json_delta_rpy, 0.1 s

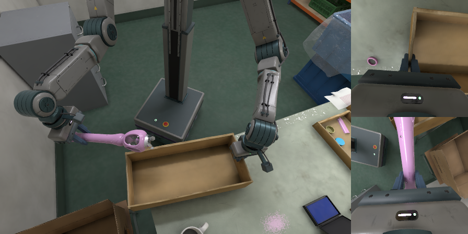R 689 -5 930, -9 20 -98, 94 33 -2, 29. L 485 536 837, 2 2 -100, 58 -81 -1, 6. Camera 812 396 1525, -48 -21 -85, -42 91 2

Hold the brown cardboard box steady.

{"right": {"position": {"x": 0.2, "y": 0.1, "z": -0.4}, "grip": 0.00}, "left": {"position": {"x": 6.8, "y": -20.2, "z": 0.8}, "rotation": {"roll": 0.1, "pitch": 0.1, "yaw": -1.0}, "grip": 0.00}}
